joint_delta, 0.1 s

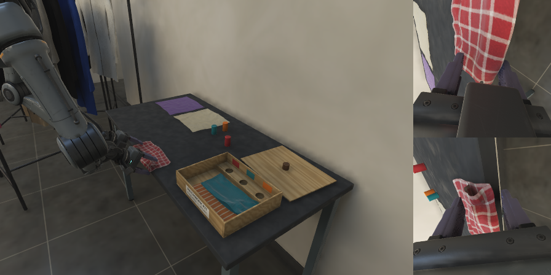R joints 16 23 -97 81 60 -44 -43, 372 -90 768, 79 0 -61, -61 -1 -79, 58. L joints -12 12 -51 83 43 -20 -71, 373 90 763, 79 1 -62, -62 0 -79, 58. Torso joints 551. Base. Camera 86 -971 1402, 48 73 -48, 84 -55 1

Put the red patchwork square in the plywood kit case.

R499502498506507498493473 L494505499517505494494474
